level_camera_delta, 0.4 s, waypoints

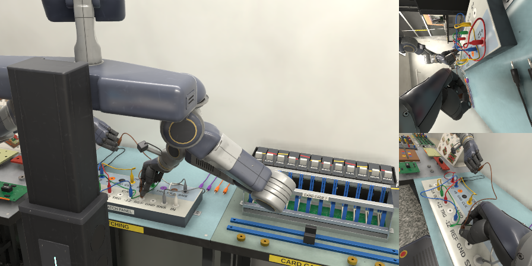R -174 718 1212, -36 92 -17, -35 3 94, 0, tips 15 35 124, 16 54 125, 6 45 63, -10 43 56, -22 42 51. L -292 688 1465, 74 62 27, -34 0 94, 0, tips 17 -38 106, 19 -51 108, 6 -45 63, -11 -43 56, -22 -42 51. Base. Camera 787, 0 39 92, 100 -1 0

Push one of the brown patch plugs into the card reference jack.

R500513500500500500501t505538481i508465479m500500499r500500499l500500500 L499500500499500501500t500495498i501505497m500500500r500500500l500500500 B500500500
